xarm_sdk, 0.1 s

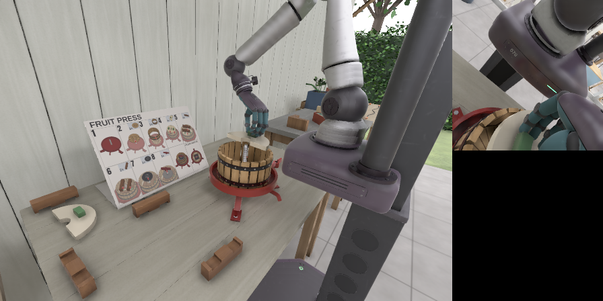R 310 55 1001, 0 10 -100, -100 0 0, 30, tips 15 24 124, 22 68 126, 4 69 126, -12 60 121, -27 62 109. Base. Camera -70 662 1233, 58 -70 -41, -75 -66 6
arm.set_servo_cartesian([309.8, 54.8, 1001.4, -179.9, 5.5, -90.0])
arm.set_gripper_position(268)
arm.move_thumb(14.9, 23.7, 124.4)
arm.move_index(21.6, 68.4, 126.3)
arm.move_middle(4.1, 69.4, 125.9)
arm.move_ring(-12.3, 60.0, 121.2)
arm.move_little(-27.2, 62.0, 109.2)
base.move(0.0, 0.0, 0.0)

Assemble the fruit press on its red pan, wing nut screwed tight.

arm.set_servo_cartesian([307.7, 55.5, 990.5, -179.9, 5.4, -89.6])
arm.set_gripper_position(133)
arm.move_thumb(17.4, 52.7, 114.9)
arm.move_index(20.6, 49.9, 120.5)
arm.move_middle(4.2, 59.5, 122.8)
